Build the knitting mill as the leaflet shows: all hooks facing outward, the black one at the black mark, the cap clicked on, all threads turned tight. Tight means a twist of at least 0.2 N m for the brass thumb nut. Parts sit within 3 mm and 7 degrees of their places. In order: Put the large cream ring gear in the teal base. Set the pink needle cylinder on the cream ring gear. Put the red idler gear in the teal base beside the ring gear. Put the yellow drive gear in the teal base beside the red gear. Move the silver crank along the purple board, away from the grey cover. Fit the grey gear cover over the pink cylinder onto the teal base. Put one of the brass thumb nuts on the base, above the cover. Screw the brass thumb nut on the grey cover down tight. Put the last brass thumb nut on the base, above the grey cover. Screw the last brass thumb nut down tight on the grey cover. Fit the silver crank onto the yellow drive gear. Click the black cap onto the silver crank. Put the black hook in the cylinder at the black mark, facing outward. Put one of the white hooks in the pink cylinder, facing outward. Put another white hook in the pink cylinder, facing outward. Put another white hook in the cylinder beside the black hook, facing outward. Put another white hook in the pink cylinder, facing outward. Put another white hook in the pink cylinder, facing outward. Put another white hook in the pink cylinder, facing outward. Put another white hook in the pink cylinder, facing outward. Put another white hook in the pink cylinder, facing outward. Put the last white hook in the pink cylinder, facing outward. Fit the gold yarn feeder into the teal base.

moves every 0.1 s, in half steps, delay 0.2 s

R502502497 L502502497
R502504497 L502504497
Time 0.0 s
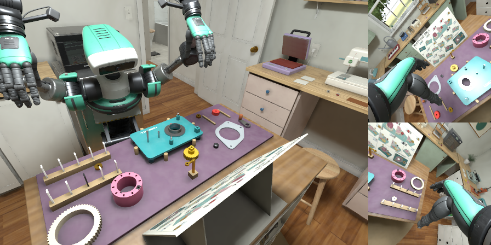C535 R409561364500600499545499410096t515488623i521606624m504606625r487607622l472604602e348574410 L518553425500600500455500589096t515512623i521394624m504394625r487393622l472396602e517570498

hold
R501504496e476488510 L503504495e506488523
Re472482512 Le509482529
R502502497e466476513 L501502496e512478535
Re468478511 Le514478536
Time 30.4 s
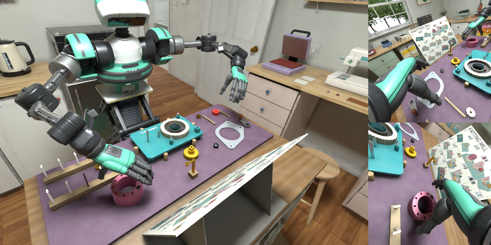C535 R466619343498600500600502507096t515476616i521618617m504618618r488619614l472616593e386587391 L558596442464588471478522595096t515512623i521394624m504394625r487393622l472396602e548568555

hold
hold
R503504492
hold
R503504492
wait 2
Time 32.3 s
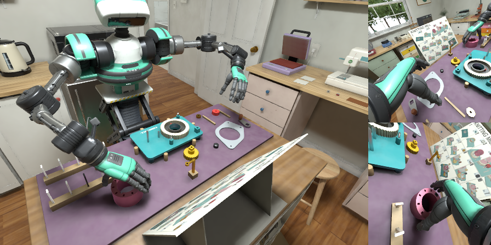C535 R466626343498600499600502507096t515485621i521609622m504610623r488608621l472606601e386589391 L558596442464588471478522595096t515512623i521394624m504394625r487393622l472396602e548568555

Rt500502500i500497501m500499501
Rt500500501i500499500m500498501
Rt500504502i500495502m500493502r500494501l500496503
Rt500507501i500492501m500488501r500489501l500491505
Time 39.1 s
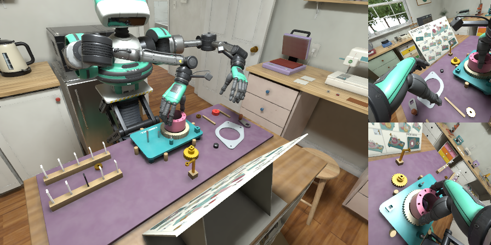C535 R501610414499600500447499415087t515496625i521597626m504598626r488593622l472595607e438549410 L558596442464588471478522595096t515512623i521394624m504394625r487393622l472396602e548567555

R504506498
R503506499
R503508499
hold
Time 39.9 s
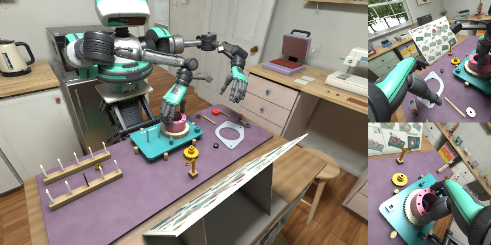C535 R501611414498600499447498415087t515496625i521597626m504598626r488593622l472595607e439547411 L558596442464588471478522595096t515512623i521394624m504394625r487393622l472396602e547567555

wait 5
R503506499
R503502499
R504502498500502500500
hold
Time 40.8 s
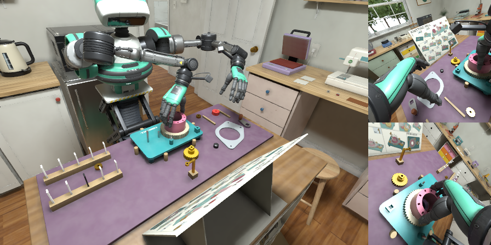C535 R501611414498600499447498415087t515496625i521597626m504598626r488593622l472595607e439547411 L558596442464588471478523595096t515512623i521394624m504394625r487393622l472396602e547567555

hold
R506502499
R504502498
R504504498t500516502i498489501m501494500r500496500
R501506498
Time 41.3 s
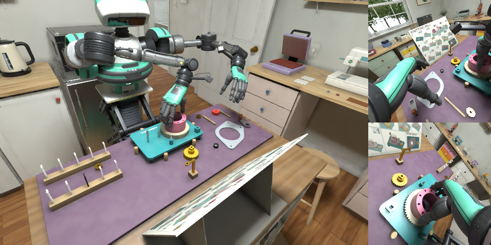C535 R501612414498600499446498416087t514496625i521597626m504598626r488593622l472595607e439547411 L558596442464588471478523595096t515512623i521394624m504394625r487393622l472396602e547567555

R503508499
Rr500498501
R504504498
hold
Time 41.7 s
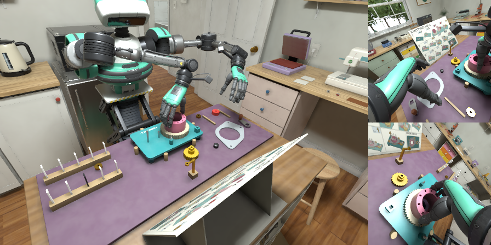C535 R501612414498600499446498416086t515495625i520596626m504597626r487593622l472595607e439548411 L558596442464588471478523595096t515512623i521394624m504394625r487393622l472396602e547567555

hold
R504510498
R504516498
R503518499
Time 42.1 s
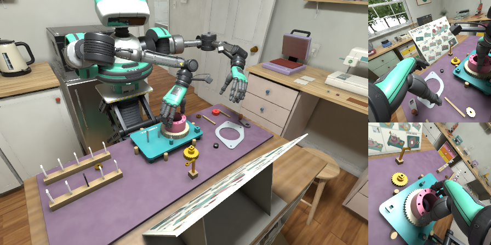C535 R501612414498600499447498416086t515496625i520596626m504597626r487593622l472595607e439548411 L558596442464588471478523595096t515512623i521394624m504394625r487393622l472396602e547567555

R503514499
R504510498
hold
hold
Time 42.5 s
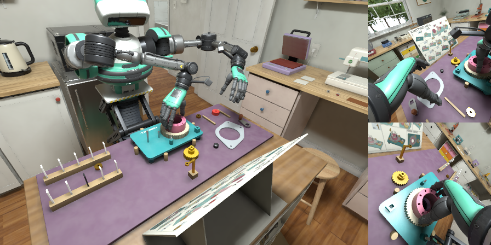C535 R501615414498600499447498415086t515496625i520596626m504597626r487593623l472595607e440549411 L558596442464588471478523595096t515512623i521394624m504394625r487393622l472396602e547567555

R503504499t500512502i500492501m501495500r501499500
Rt500504501i500497500m500498500r500499500
Rt500499500i500501500m500501500r500501500
R504504498t500499500i499501500r500501500l500501499
Rt500499500i499502501m500502500r500502500l500502499
Rt500499500i499502501m500503500r500503500l500503499
Rt500497499i500505499m500506500r500507500l499507497
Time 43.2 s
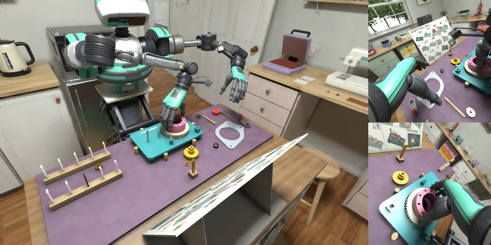C535 R501615414498600499447498416091t515492624i520598626m504599626r487594622l473594607e440549411 L558596442464588471478523595096t515512623i521394624m504394625r487393622l472396602e547567555

Rt500495499i501505499m500506500r500509500l500508496
Rt500495498i501505498r500508499l500507496
Rt500498500r500505499
Rl499503498
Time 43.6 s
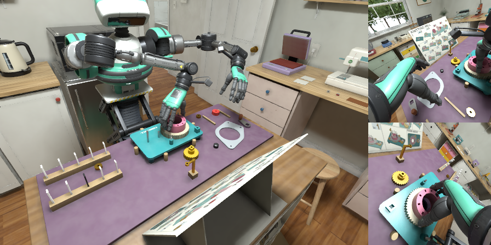C535 R501615414498600499447498416096t515489623i521603625m504605626r487602623l472601604e440549411 L558596442464588471478523595096t515512623i521394624m504394625r487393622l472396602e547567555

Ri500500501
Rr500501500
hold
hold
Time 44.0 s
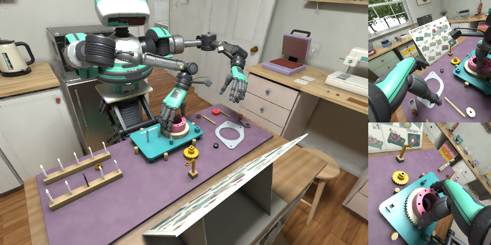C535 R501615414498600499447498416096t515488623i521606624m504606626r487606622l473601604e440549411 L558596442464588471478523595096t515512623i521394624m504394625r487393622l472396602e547567555

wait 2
Li501500500r500508501l500501501
Li502500500m501500500r500538496l502520507
Lm502500500r502563471l505552499
Li502500500r502555450l507563472
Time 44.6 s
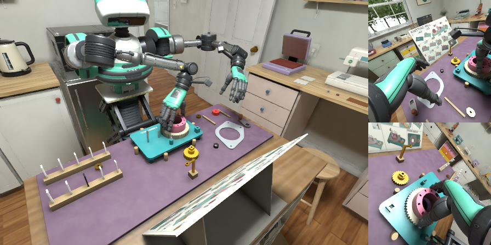C535 R501615414498600499447498416096t515488623i521604625m504606626r487606622l473601604e440549411 L558596442464588471478523595096t515512623i522394624m504394625r488398622l472397603e547567555

Lr502529451l505543452
Lr501506472
Ll500500481
Lr501499497
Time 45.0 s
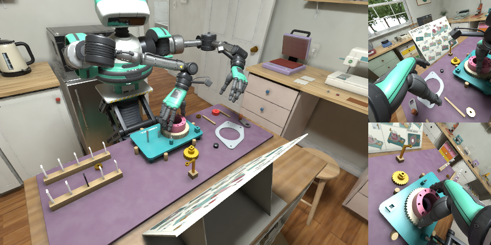C535 R501615414498600499447498416096t515488623i521604625m504606626r487606622l473601604e440549411 L558596442464588471478523595096t515512623i524395624m506394625r489460572l479462571e547567555

R504498498 L502506501t500495501i500509501m500506500r500499498l501500498
R503488499500498500500 L501512506504500498500t500489501i500514501m500511500
R499474494500494500500 L499522516507502493500t500489501i500514500m500512500r500500499
R490460486498488499500 L497532525511502488500t500487500i500511500m500512500
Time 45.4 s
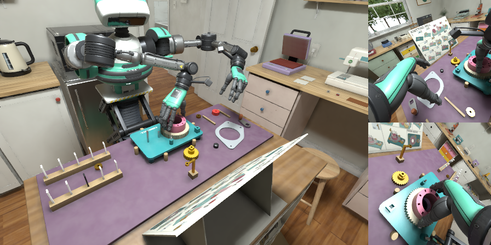C535 R501615414498600499447498416096t515488623i521604625m504606626r487606622l473601604e440549411 L557597443464588471478522595096t515510624i524400625m506397625r490460567l479461561e547567555

R474458467495478497500e441446476 L495544535514504483500t500488500i500512500m500512500
R453466448493462493500 L491554545517506478500t500487500i500506500m500512500
R435480431490448490500 L491562552520506475500t500494500i500505500m500505500
R425486422489438488500 L489568555522506471500t500495500i500502500m500505500
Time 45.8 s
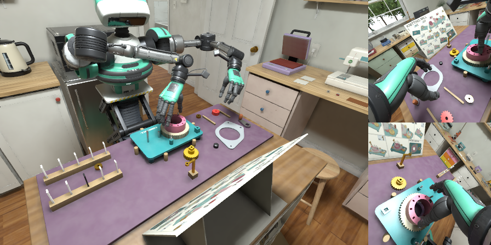C535 R497607410500600496457496410096t515488623i521604625m504606626r487606622l473601604e434544408 L557604449472594479482517597064t515494624i524416625m506413625r490460566l479461560e546568558

R423490418490436486500e315478451 L489568555522506471500t500497500i500503500m500502500l500500499
R421490417494436484500e300500467 L490564554518506474500t500487499i499507500m500507499r500500498l500500498
R423490418495436482500e283526484 L494558544515504479500t500499500i500501500m500501500r499500500l500500499
R423488418495436482500 L497552529510502485500i500499500r500500501
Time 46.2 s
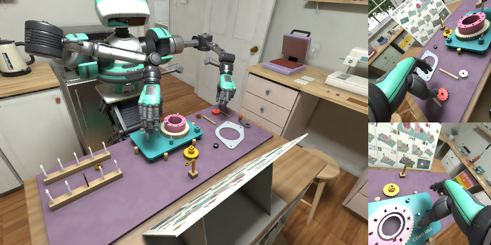C535 R483604394512599492497492400096t515488623i521604625m504606626r487606622l473601604e406539397 L555617461490599493488506599053t515487624i524420625m506419625r490460566l479461560e543570566

R421490417498436482500 L498542513506502492500r500500501l500500501
R421492414500436483500 L501530503
R425492415502440482500 L503518499501500498500
R432492419504444483500
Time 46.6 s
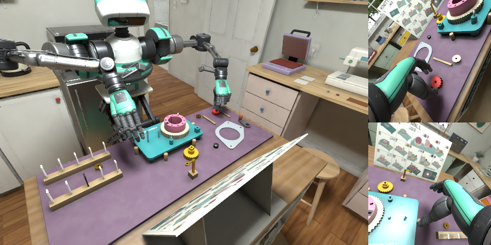C535 R467601379526597499540488409096t515488623i521604625m504606626r487606622l473601604e366549396 L554626467500600499490501599051t515486624i524420625m506419625r490460566l479461559e540571570

R437492423504448483500
R439492422505450486500
R439494422506450487500
R447494432506456487500
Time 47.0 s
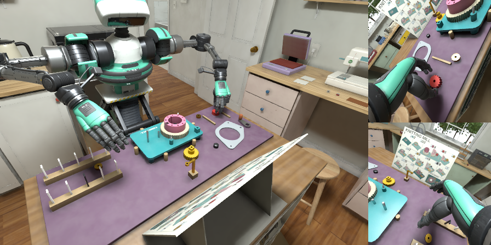C535 R453599365534593513570484431096t515488623i521604625m504606626r487606622l473601604e345563405 L554627468500600499490501599052t515487624i524420625m506419625r490460566l479461560e540571570

R459496447505464489500
R473498465505474493500
R487498477502484497500
R495502487501492498500
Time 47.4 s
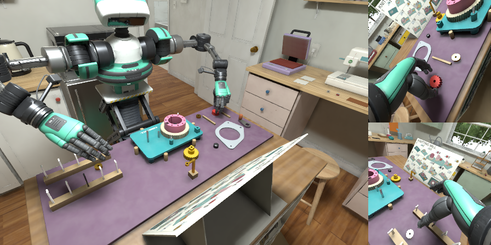C535 R443598353536590527585480452096t515488623i521604625m504606626r487606622l473601604e346564405 L554627467500600499490501599052t515487624i524420625m506419625r490460566l479461560e540571570

hold
hold
hold
hold
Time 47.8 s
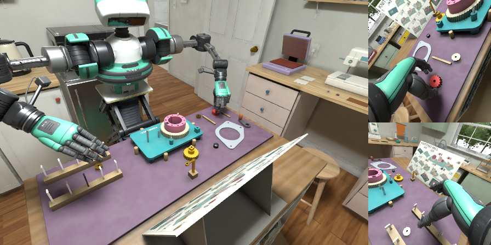C535 R441597352535589529588479456096t515488623i521604625m504606626r487606622l473601604e348564403 L554627467500600499490501599052t515487624i524420625m506419625r490460566l479461560e540571570

hold
L503506499
hold
R502504494
L502502497
hold
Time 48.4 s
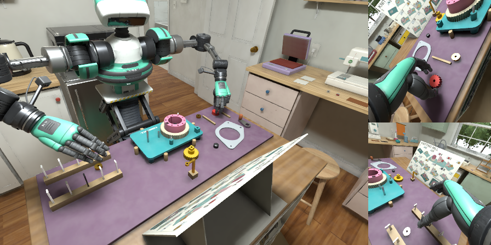C535 R441597352535589529588479456096t515488623i521604625m504606626r487606622l473601604e348564403 L554627468500600499490501599052t515487624i524420625m506419625r490460566l479461560e540571570

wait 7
L503510499
L503518499
L503526499
L501528498
L502522497
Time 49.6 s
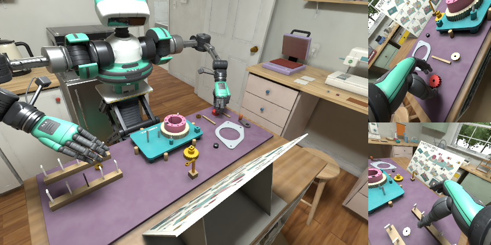C535 R441597352535589529588479456096t515488623i521604625m504606626r487606622l473601604e348564403 L554628468500600499490501599052t515487624i524420625m506419625r490460566l479461560e540571570

L502516497
hold
hold
hold
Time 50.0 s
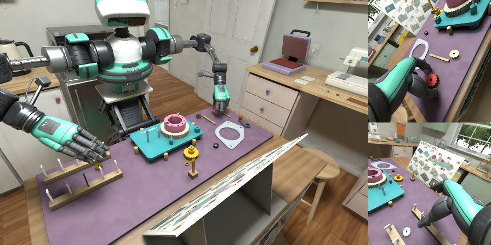C535 R441597352535589529588479456096t515488623i521604625m504606626r487606622l473601604e348564403 L554632468500600499490501599052t515487624i524420625m506419625r490460566l479461560e540571569

Lt500496500i500503500m500503500
Lt500491500i500508500m500508500
Lt500487500i500512500m500512500
Lt500492500i500508500m500508500
Lt500495499i500502499m500502499r500500499l500500499
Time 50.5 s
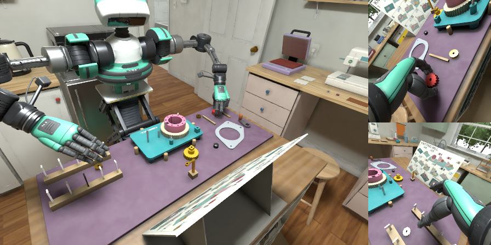C535 R441597352535589529588479456096t515488623i521604625m504606626r487606622l473601604e348564403 L554633468500600500490501599042t515482624i524425625m506424625r490460566l479461560e540571569

Lt501488497i499505498m500504498r500500497l501500498
Lt502480495i499509498m500507497l501500497
Li499510498m500508497r500500497
Lt502481495i499512498m500510497r500500497l501500497
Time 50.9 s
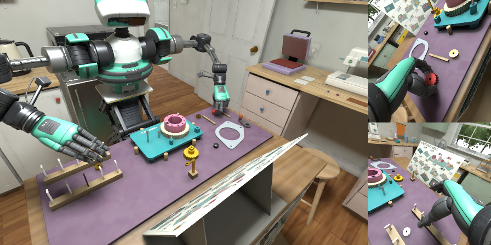C535 R441597352535589529588479456096t515488623i521604625m504606626r487606622l473601604e348564403 L554633468500600499490501599032t515476624i524429625m506429625r490460564l479461558e540571569

Lr500500497
Lr500500497l501499498
Lr500500497l500500498
hold
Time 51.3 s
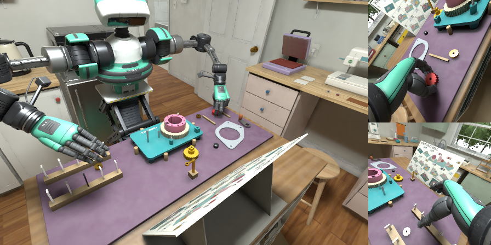C535 R441597352535589529588479456096t515488623i521604625m504606626r487606622l473601604e348564403 L554633468500600499490501599030t515475624i524429625m506430624r490460561l479461555e540571569

Lr500499497l500500498
L502498497
L501488496
L492478487r499499499l500499499
L476472474502500501500
L457468456502498501500
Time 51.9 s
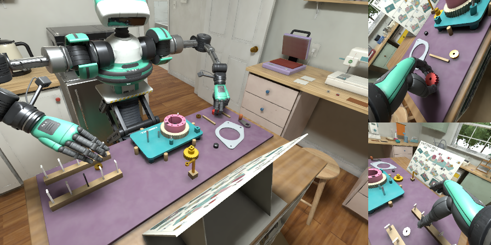C535 R442597352535589529588479456096t515488623i521604625m504606626r487606622l473601604e348564403 L554631467500600499490501599030t515475624i524429625m506430624r490459557l479460552e540571569

L443464442t501480494r500499499l500499499
L431460431500496500500
L426458425500496500500
L424458424500496500500e524480444
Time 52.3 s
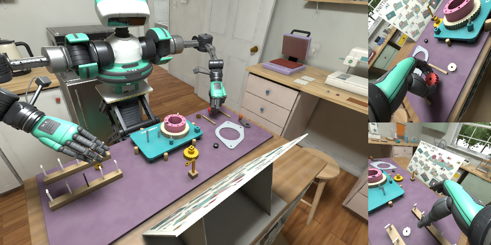C535 R441597352535589529588479456096t515488623i521604625m504606626r487606622l473601604e348564403 L546625460500600500489500599030t515475624i524429625m506430624r490458557l478459551e543570564

L422458422500496500500e523474431
Re475504519 L421456424500496500500e520470424
L421458424500496500500e513470414
L422458422500496500500e506462410
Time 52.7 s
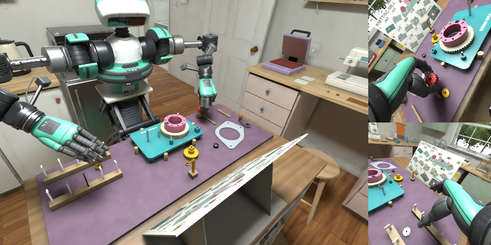C535 R442597352535589529588479456096t515488623i521604625m504606626r487606622l473601604e348564403 L530615445500600500486500599030t515475624i524429625m506430625r490458556l478459551e550567548

L421466421500496500500
R501504496 L417476419500496500500
L416488418497496501500
L414498417497496501500e470474392
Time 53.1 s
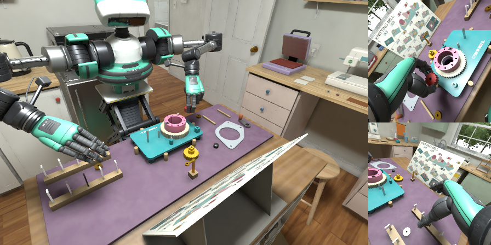C535 R442597352535589529588479456096t515488623i521604625m504606626r487606622l473601604e348563403 L514607430500600500483500599030t515475624i524429625m506430625r490458556l478459551e551561526

L414504417500496500500t503481495i498512497m500509498r500499500e463476395
L421510424500496500500e456480402
L435524436e459494421
L455536452497496501500e470498448
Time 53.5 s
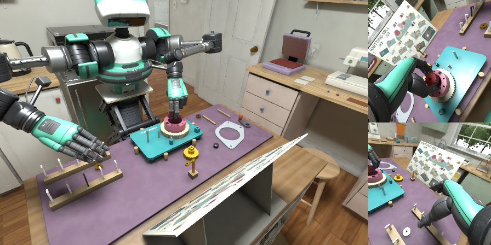C535 R441597352535589529588479456096t515488623i521604625m504606626r487606622l473601604e348563403 L497605414500600500480500598030t515475624i524429625m506430625r490458556l478459551e546558503

L474542470
L489538485
L497530493
L501518496
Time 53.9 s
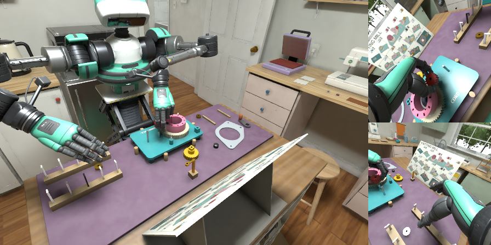C535 R441597352535589529588479456096t515488623i521604625m504606626r487606622l473601604e348563403 L486611404500600500478500597030t516475624i524429625m506430625r490457556l478459551e539559490

L501512498
L501508498
hold
hold
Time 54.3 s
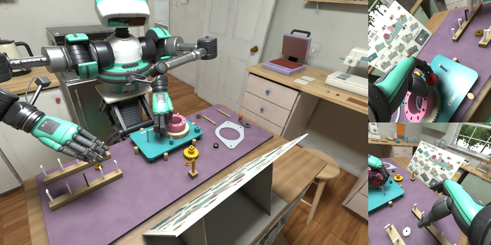C535 R441597352535589529588479456096t515488623i521604625m504606626r487606622l473601604e348563403 L486615403500600499478501597030t516475624i524429625m506430625r490457556l478459551e539561489

Lt501480494
hold
hold
hold
L501502496
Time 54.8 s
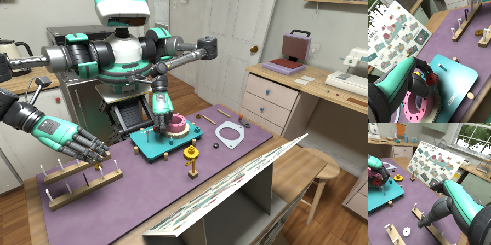C535 R441597352535589529588479456096t515488623i521604625m504606626r487606622l473601604e348563403 L486615403500600499478501597030t516475624i524429625m506430625r490457556l478459551e539561489

hold
hold
hold
L499502497
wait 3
L502502497
hold
Lt500481495i499512497
hold
hold
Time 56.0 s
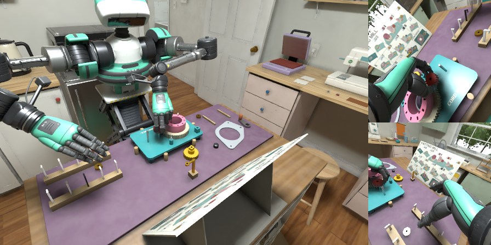C535 R441597352535589529588479456096t515488623i521604625m504606626r487606622l473601604e348563403 L486615403500600499478501597030t516475624i524429625m506430625r490457556l478459551e539561489

hold
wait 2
L501504496
L501506496500498500500t503480494
L499508497
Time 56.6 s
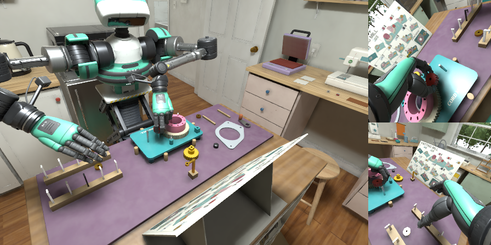C535 R441597352535589529588479456096t515488623i521604625m504606626r487606622l473601604e348563403 L486615403500600499478501597030t514475624i524430625m506430625r490457556l478459551e539561489

L501508498
hold
L502506497
L501508496
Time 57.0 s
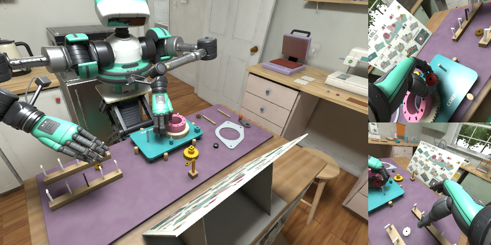C535 R441597352535589529588479456096t515488623i521604625m504606626r487606622l473601604e348563403 L485616403500600499477501597030t515475624i524430625m506430625r490457556l478459551e539562488

L501510496
hold
hold
hold
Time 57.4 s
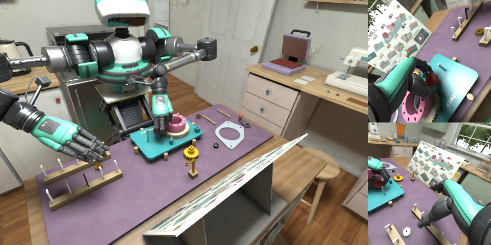C535 R441597352535589529588479456096t515488623i521604625m504606626r487606622l473601604e348563403 L486617403500600499477501597030t515475624i524430625m506430625r490457556l478459551e539562488

L501506498
L501510498
L502512497
L501510496
L501510496
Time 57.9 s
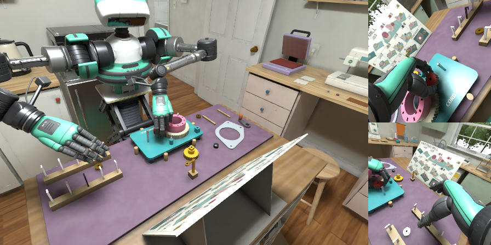C535 R441597352535589529588479456096t515488623i521604625m504606626r487606622l473601604e348563403 L486618403500600499477501597030t515475624i524430625m506430625r490457556l478459551e539562488

L501508498
L501506498
hold
hold
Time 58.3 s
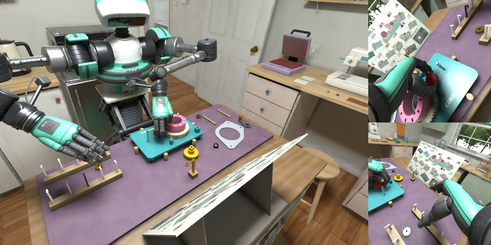C535 R441597352535589529588479456096t515488623i521604625m504606626r487606622l473601604e348563403 L486619403500600499477501597030t515475624i524430625m506430625r490457556l478459551e539563488

L501510496
L501516496
L502522497
L501522498
L501520498
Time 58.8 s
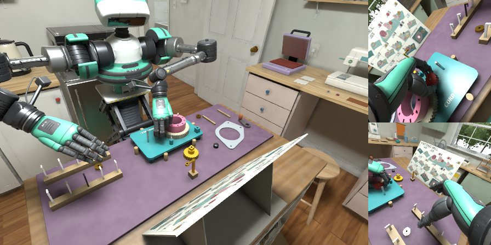C535 R441597352535589529588479456096t515488623i521604625m504606626r487606622l473601604e348563403 L485621403500600499477501597030t515475624i524430625m506430625r490457556l478459551e539564488

L501514496
L501508496
Lt503481495
hold
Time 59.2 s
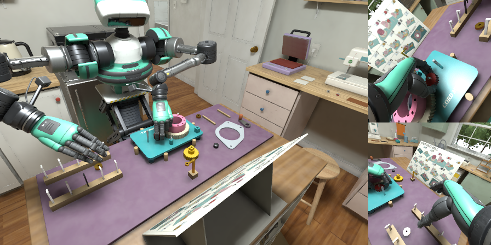C535 R441597352535589529588479456096t515488623i521604625m504606626r487606622l473601604e348563403 L486624403500600499477501597030t515475624i524430625m506430625r490457556l478459551e539566488

hold
Lt501490498i499506499m500504499
Lt499500500i500500501m500500501
Lt500501500i500499500m500499500
Lt500501500i500498500m500498500
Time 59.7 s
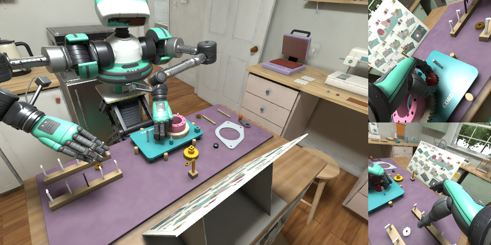C535 R441597352535589529588479456096t515488623i521604625m504606626r487606622l473601604e348563403 L486624403500600499477501597031t515476624i524430625m506430625r490457556l478459551e539566488

Lt500501499i500498499m500498499
Lt500502500i500497500m500497500
Lt500508500i500493500m500493500r500501502l500500502
Li500495500r500502506l500501503
Lt500505500r500501505l501502506
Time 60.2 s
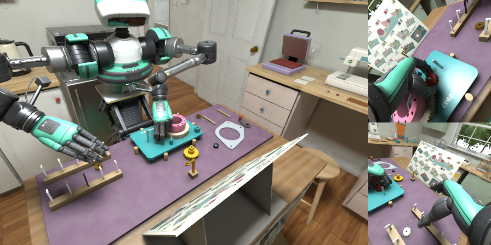C535 R441597352535589529588479456096t515488623i521604625m504606626r487606622l473601604e348563403 L485624403500600499477501597036t515478624i524427625m506427625r490457556l478459551e539566488

L502504497r500501503l500501504
Lr500500502
Lr500500502l500500502
Lr500500502
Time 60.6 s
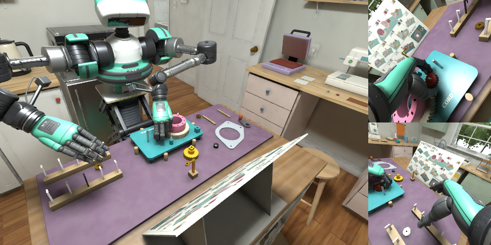C535 R441597352535589529588479456096t515488623i521604625m504606626r487606622l473601604e348563403 L485624403500600499477501597048t515485624i524422625m506421626r490459561l479460556e539566488

Lr500500502
Lr500500502l501500502
hold
Lr500500502
L501502498t500499500m500501500r500501501
L501494498t500494500i499503500m500503499r500501500e503476507
L502482497t501490499i499505500m500505499r500500497l500500497e501472506
